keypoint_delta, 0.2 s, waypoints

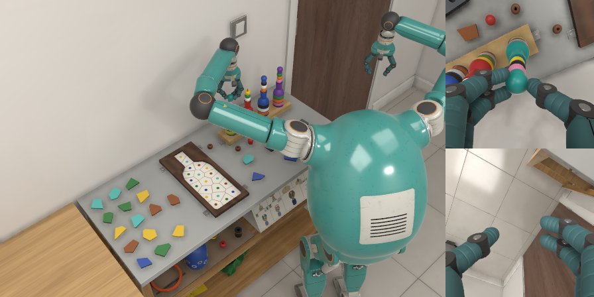R 599 1181 1580, -1 100 0, -94 -1 33, 45, tips 0 -32 145, 12 30 146, -12 31 146. L -23 1202 1479, -3 100 2, -98 -2 -20, 16, tips 0 15 145, 12 -19 146, -12 -16 146. Base. Camera 1434, -3 71 70, 100 4 0

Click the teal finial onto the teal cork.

R499500500497500502505500498t500500500i500500500m500500500 L500501500496499499504499501t500502500i500498500m500498500 B500500500
